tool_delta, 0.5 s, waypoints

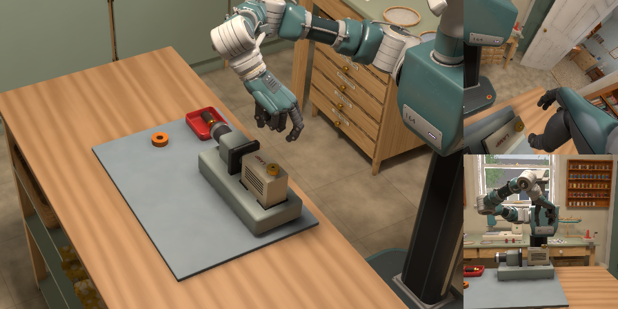R 123 1024 1276, 0 100 0, 85 0 -52, 56, tips 15 11 124, 24 82 126, 6 82 125, -10 40 66, -21 39 60. Base. Camera 1304, 2 65 76, 100 -3 0

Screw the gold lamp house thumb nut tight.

done
